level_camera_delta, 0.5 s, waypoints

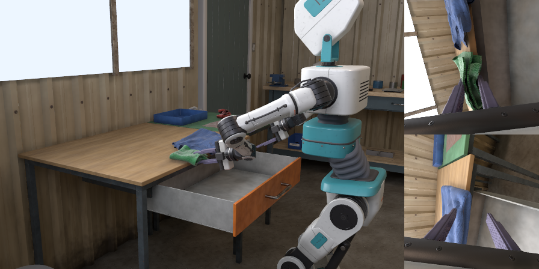R 280 471 2025, -74 50 46, 42 87 -26, 76. L -20 493 1735, -83 24 51, 21 97 -13, 31. Base. Camera 1303, 0 22 98, 100 0 0

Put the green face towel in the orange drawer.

L497497501485500475499 B500500500
